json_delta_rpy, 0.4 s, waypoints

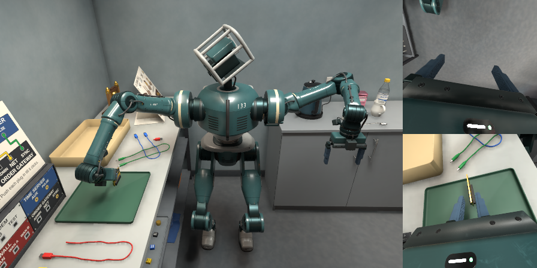R 356 -488 64, -76 -2 -65, -3 100 0, 25. L 295 454 116, 0 0 -100, 0 100 0, 110. Base. Camera 1214 2 750, -87 -10 -49, -9 100 -4

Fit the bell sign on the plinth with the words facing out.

{"right": {"position": {"x": 0.0, "y": 0.0, "z": -17.5}}, "base": {"forward": -0.2, "left": 0.0, "turn_left": 0.0}}
